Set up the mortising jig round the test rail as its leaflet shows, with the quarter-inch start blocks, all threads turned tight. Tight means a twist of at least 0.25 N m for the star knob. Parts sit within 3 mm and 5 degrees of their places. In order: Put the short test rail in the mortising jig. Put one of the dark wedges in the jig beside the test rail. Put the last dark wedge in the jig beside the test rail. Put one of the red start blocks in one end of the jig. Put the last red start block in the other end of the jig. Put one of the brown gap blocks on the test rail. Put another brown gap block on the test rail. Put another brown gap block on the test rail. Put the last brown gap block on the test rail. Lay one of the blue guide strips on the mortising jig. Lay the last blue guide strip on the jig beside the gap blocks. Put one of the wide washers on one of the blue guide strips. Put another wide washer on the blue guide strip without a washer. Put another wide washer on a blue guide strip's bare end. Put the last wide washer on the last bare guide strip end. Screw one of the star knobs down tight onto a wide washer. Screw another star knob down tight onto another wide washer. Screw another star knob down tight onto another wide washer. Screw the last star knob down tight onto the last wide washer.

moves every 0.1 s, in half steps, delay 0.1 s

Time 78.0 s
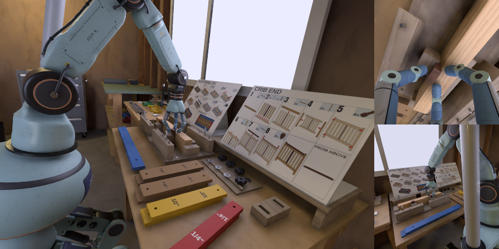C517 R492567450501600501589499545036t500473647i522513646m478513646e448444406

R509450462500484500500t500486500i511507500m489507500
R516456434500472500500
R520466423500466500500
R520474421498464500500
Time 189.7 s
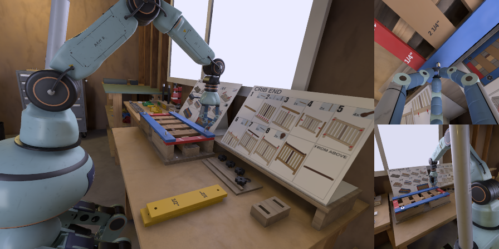C517 R531554442501600500577499564010t500487647i512506647m489506647e461452408

R500500500
hold
hold
R500504500
R500510500
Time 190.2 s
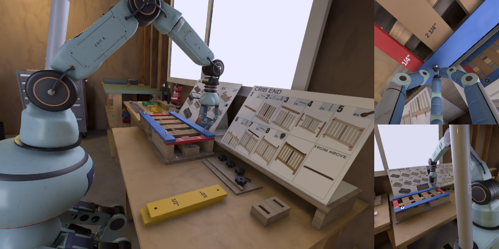C517 R530555443501600500577499564010t500487647i512506647m489506647e461452409

R500512500
R500510498
R500512498
R500514500
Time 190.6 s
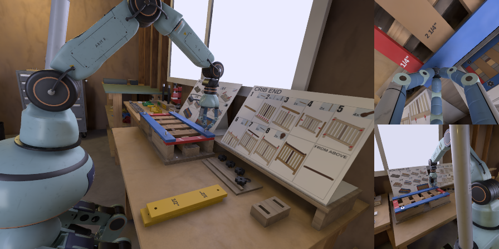C517 R530557443501600500577499564010t500487647i512506647m489506647e462453409

R500518500
R500518500
R500512500
hold
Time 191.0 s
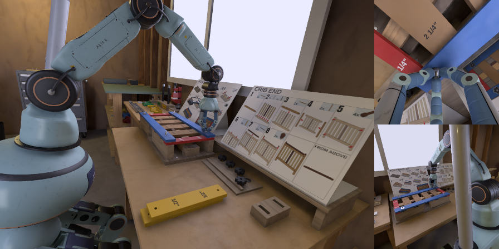C517 R530561443501600500577499564010t500487647i512506647m489506647e463454410

hold
Rt500505498i493496496m507496496
Rt500501499i497499498m502499498
Rt500496499i502502499m497502499
Rt500495500i504503500m495503500
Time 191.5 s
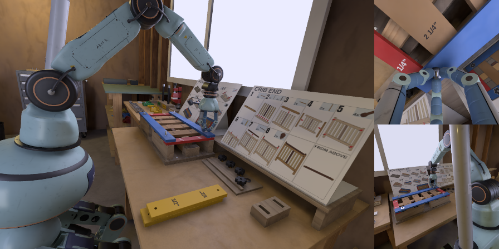C517 R530561443501600500577499564010t500487647i512506647m489506647e463454410

Rt500495500m495504500
Rm497502500
R500486498t500499500i501501500
R502462496
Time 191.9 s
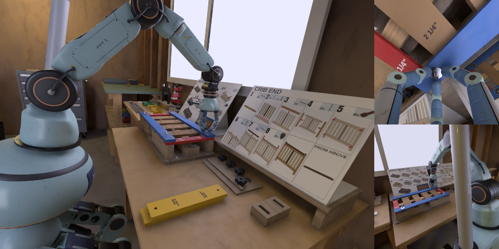C517 R530561443501600500577499564020t500481646i516509647m484509646e463454410

R507454474500504500500t500488500i510506499m489506500
R516470438500510500500t500483500i515509500m485509500
R525490415500514500500
R525510407500516502500
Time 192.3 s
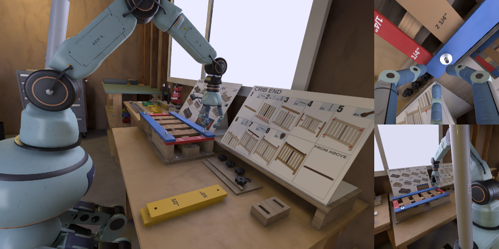C517 R533553433501600501580499560045t500468646i526515647m474515646e461451406

R525526409500514500500
R525538411500514500500
R522548417498512500500
R522556423498512500500
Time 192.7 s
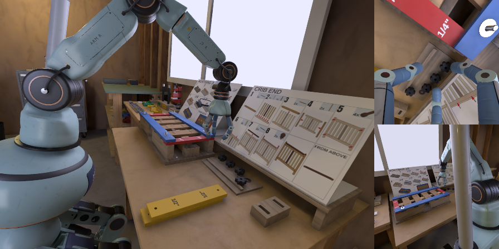C517 R538560413500600501586499551055t500464646i531518647m469518646e465452399

R520560425500512500500
R520560425500512500500
R516552438498510498500
R511546458498506498500
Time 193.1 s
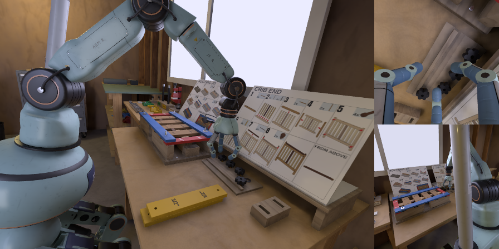C517 R542573397500600501590500543055t500464646i531518647m469518646e472458393

R505532476
R502514492500502500500
hold
hold
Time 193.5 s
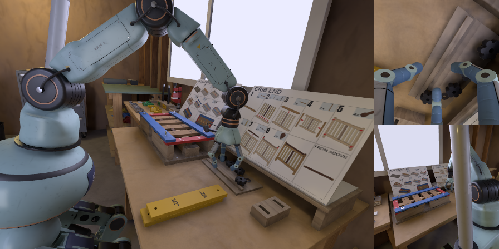C517 R543579392500600501591500541055t500464646i531518647m469518646e476461390

R500518500
R500536500
R498536500
R492522498
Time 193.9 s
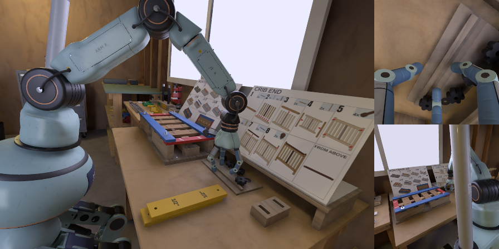C517 R543584392500600500591500541055t500464646i531518647m469518646e478464391

R482510493
R474502487
R468500485
R464500483
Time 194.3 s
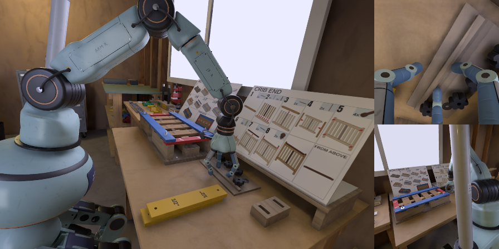C517 R539585390501600501591499541056t500464646i531519647m469519646e477463390

R464500483m499498500
R468500485i500498499
R476500489
R486498494m500499501
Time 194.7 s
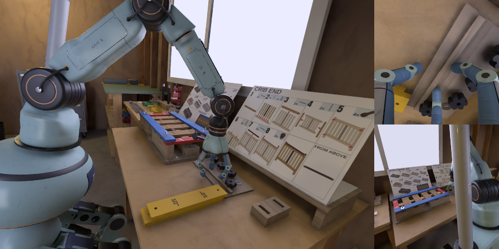C517 R532585387501600501591499541055t500464646i531518646m469518646e473458389

R494494498i501500500
R500486500
R502474500m500499500
R502464500
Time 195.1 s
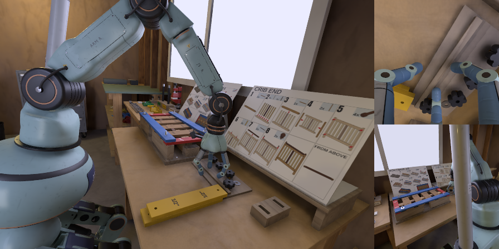C517 R531583387500600501591499541055t500464646i531518646m469518647e472457389

R502476500m500500499
R500492500
hold
Rm500501500
R500498500t500505500i496498500m505498500
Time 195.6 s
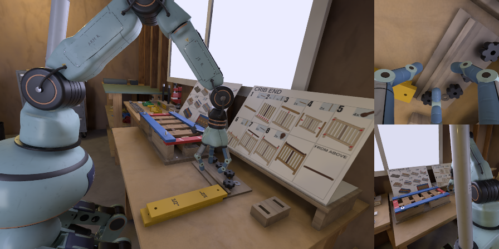C517 R531579387500600500591499541055t500464646i531518646m469517646e470455389

R504480498t500511500i490495500m510495500
R510464496500504500500t500511500m510494500
R528474489500516500500t500512500i490495500m510494500
R551496481500526500500t500501500i499499500m501499500
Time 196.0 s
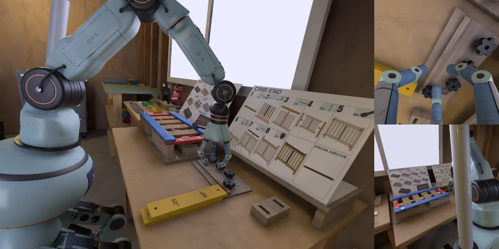C517 R533574386501600500593499538035t500475646i523513646m478513647e468453388

R561508478500530500500t500504498i495497498m506497497
R563510476500532500500t500503500i497498500m504498500
R559508476500530500500m503498501
R557510478500528498500i498499501m501499501
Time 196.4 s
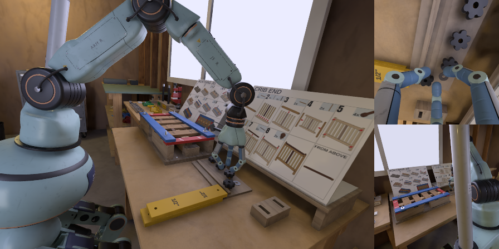C517 R546575381500600501599500516024t500480646i518511646m483510646e475460386

R542518485498520498500t500501500i499499500m501499500
R526524491498512498500t500505498i494497498m506497497
R512516496500506498500t500501499i499499499m502499499
Rt500503499i495497498m505497498
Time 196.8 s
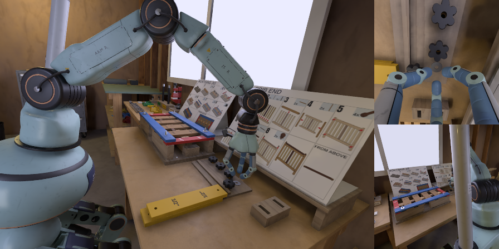C517 R554579378500600500600500502017t500484645i515509645m486508645e481468384

Rt500497502i501501502m497502502
Rm497502502
R500502500t500498501
R500518500i501500500
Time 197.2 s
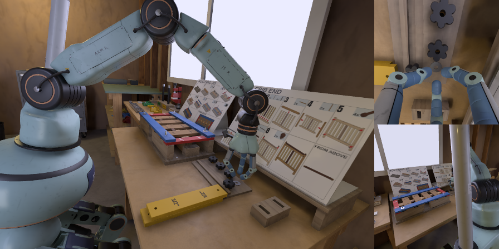C517 R554579378501600500600499502020t500482647i515509647m485509646e482468384

R498534500
R498534500
R500522500
R500512500
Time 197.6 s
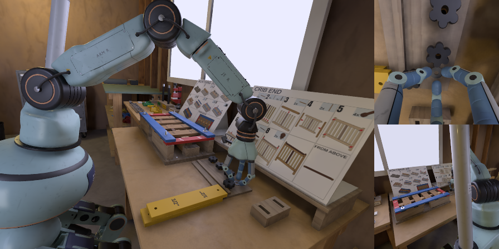C517 R554585378501600500600499502020t500482647i516509646m484509647e483471383

hold
Rt500505500i496498500m504497500
hold
Rt500505500i496498500m505497500
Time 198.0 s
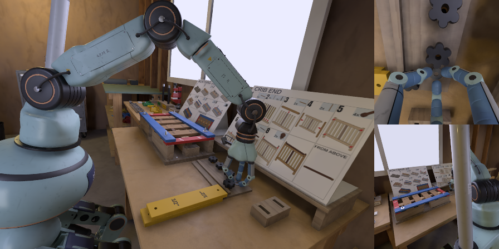C517 R554586378501600500600499502016t500484647i514508647m485508647e484472383

Rt500505500i496497500m505498500
Rt500505500i495497500m505497500
Rt500505500i499500500m506497500
Rt500502499i496498498m504498498
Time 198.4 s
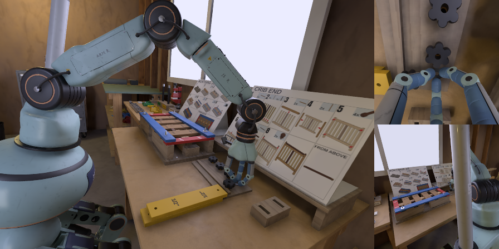C517 R554585378501600500600499502010t500489647i512507648m488506648e484471383

R498506500500500502500t500505497i492496495m508496495
Rt500506496i491495495m509495494
R500496500m509495495
R498488500
R500490500
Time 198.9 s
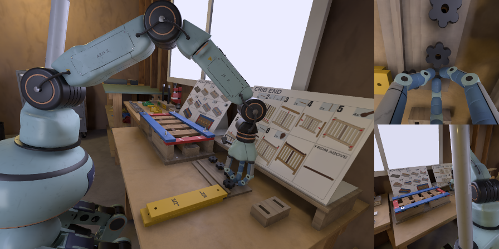C517 R554585378501600500600499502010t500488647i513507647m488506647e484471383

hold
hold
R498476500
R494454502
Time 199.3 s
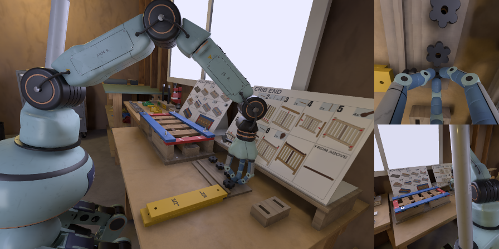C517 R554584378501600500600499502010t500488647i512507647m488506647e483471383

R476452509
R455460519
R437464528
R423466534
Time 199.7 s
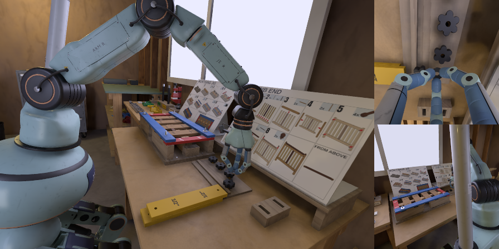C517 R549575380501600500600499502010t500488647i512507647m488506647e477462385

R415466536
R415466536
R415466538
R415466536
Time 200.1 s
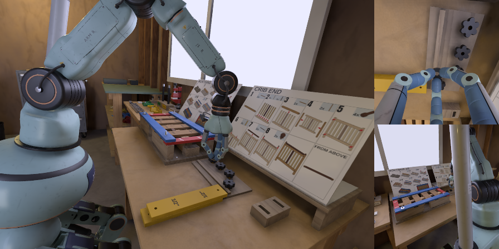C517 R531567388502600500600498502010t500488647i512507647m488506647e463449389

R415466536
R415468536
R415468536
R417468538
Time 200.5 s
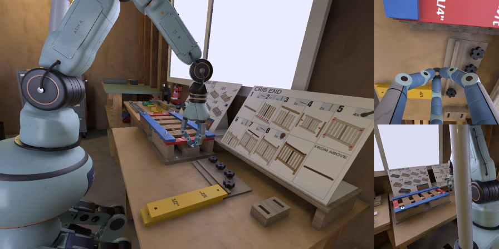C517 R511560396501600500600499502010t500488647i512507647m488506647e447438391

R419472548
R426478558
R436486568
R450494573
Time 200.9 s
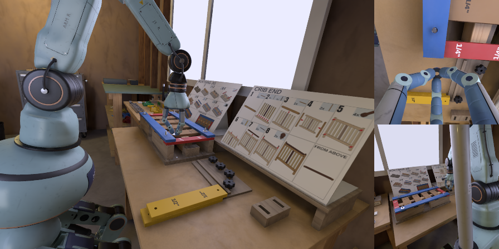C517 R494554406501600500600499502010t500488647i512507647m488506647e431432392

R466506563
R481516541
R491512520
hold
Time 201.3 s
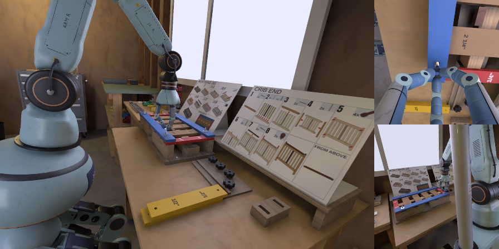C517 R486555419501600500600499502010t500488647i512507647m488506647e429431393

hold
hold
R500506502
R502510502
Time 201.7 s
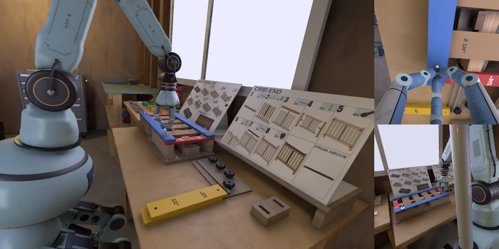C517 R485555420501600500600499502010t500488647i512507647m488506647e429431393

R502510500
R500510500
R500512500
R500514500
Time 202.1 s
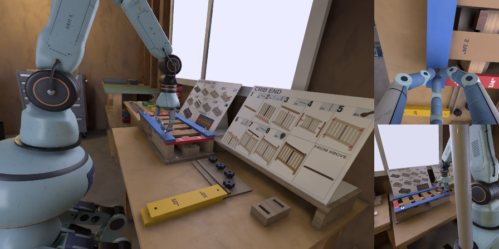C517 R485557420501600500600499502010t500488647i512507647m488506647e431432394

R500516500
R500518500
R500512500
R500504500
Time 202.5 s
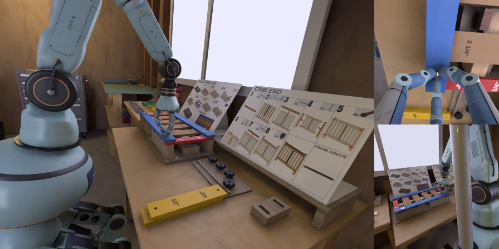C517 R485561420500600500600500502010t500488647i513507647m488506647e433433395

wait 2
Rt500505498i492496496m508496496
Rt500500498i497499497m503499497
Rt500495500i502501499m498502499
Rt500493500i503503500m496503500
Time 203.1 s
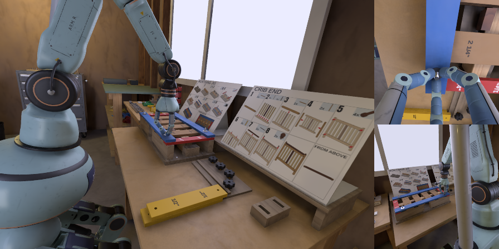C517 R485561420501600500600499502010t500488647i513507647m488506647e434433395

Ri504503500m495503500
Rm497502500
Ri501501500
hold
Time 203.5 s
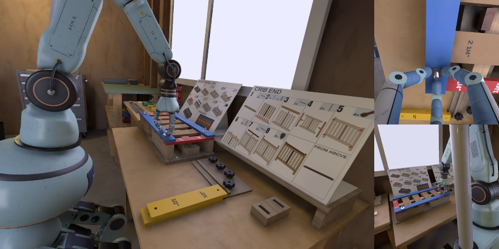C517 R485561420501600500600499502021t500481647i516509646m484509646e434433395

R502488500
R506464500
R526456497500494500500t500491500i508504500m492505500
R560468492500486500500
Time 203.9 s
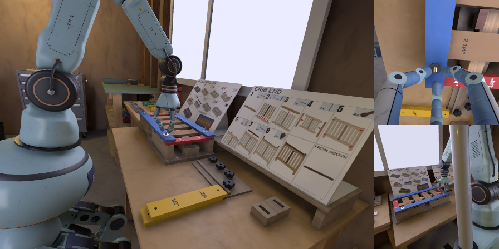C517 R487556420501600500600499502022t500481647i516510647m484510646e431432394

R588486489500482500500m493504500
R598500487500478500500
R598506485500478500500
R596510487500480500500
